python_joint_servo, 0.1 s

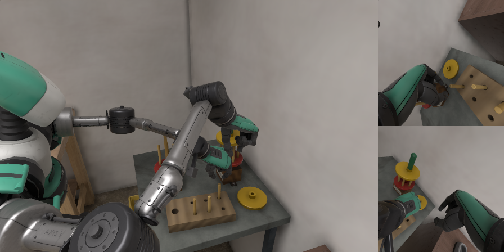R joints 120 49 -84 92 -99 77 -147, 617 -196 303, 1 -1 -100, 98 18 1, 10, tips 15 29 124, 15 64 125, 6 44 74, -10 40 66, -21 39 59. L joints 93 0 -77 71 39 -82 37, 621 -101 134, 14 30 -94, -90 43 0, 9, tips 15 -29 124, 16 -64 126, 7 -43 74, -10 -40 66, -21 -39 60. Torso joints 171. Base. Camera 296 -659 687, 32 81 -48, 92 -39 -4
right.servo_j([2.095, 0.863, -1.472, 1.598, -1.724, 1.345, -2.567])
right.gripper.move(0.010)
right.move_thumb(0.015, 0.029, 0.124)
right.move_index(0.015, 0.064, 0.125)
right.move_middle(0.006, 0.044, 0.074)
right.move_ring(-0.010, 0.040, 0.066)
right.move_little(-0.021, 0.039, 0.059)
left.servo_j([1.627, -0.003, -1.347, 1.238, 0.682, -1.440, 0.643])
left.gripper.move(0.009)
left.move_thumb(0.015, -0.029, 0.124)
left.move_index(0.016, -0.064, 0.126)
left.move_middle(0.007, -0.043, 0.074)
left.move_ring(-0.010, -0.040, 0.066)
left.move_little(-0.021, -0.039, 0.060)
torso.move(0.171)
base.move(0.000, 0.000, 0.000)

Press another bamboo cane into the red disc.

right.servo_j([2.090, 0.869, -1.474, 1.593, -1.728, 1.342, -2.560])
right.move_middle(0.006, 0.044, 0.075)
right.move_little(-0.022, 0.039, 0.059)
left.servo_j([1.649, -0.034, -1.399, 1.199, 0.701, -1.412, 0.672])
left.move_thumb(0.015, -0.029, 0.125)
left.move_index(0.015, -0.064, 0.126)
torso.move(0.172)
